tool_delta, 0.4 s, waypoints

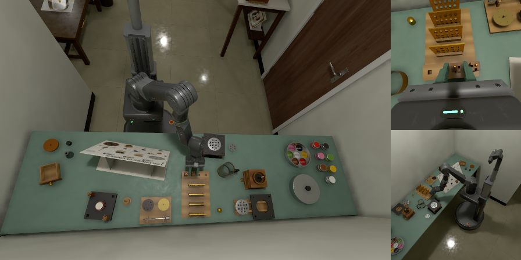R 151 1131 167, 1 79 -62, -100 0 -2, 34. Base. Camera 2003, 13 92 37, 99 -14 0

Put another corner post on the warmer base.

R498501503 B500500500
